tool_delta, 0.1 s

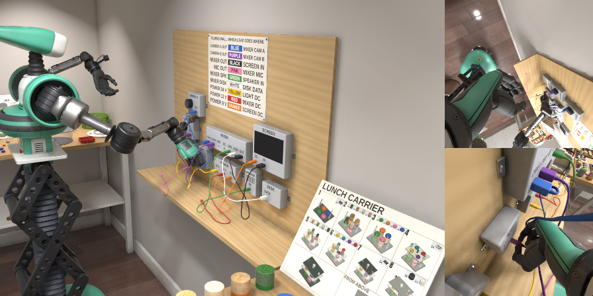R -106 635 1929, 25 90 36, 60 15 -78, 0, tips 18 36 106, 18 58 108, 7 43 69, -10 42 60, -22 41 54. L -532 329 2237, 78 21 -60, 5 -96 -27, 20, tips 15 -29 124, 21 -64 125, 4 -65 125, -12 -65 122, -28 -67 109. Base. Camera 737, 0 28 96, 100 -1 0

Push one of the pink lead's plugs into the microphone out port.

R500500499500500500512t500491502i499508500m500500503r500499504l500499502 L500500500500500500501t500500500i500500500m500500500r500500500l500500500 B500500500
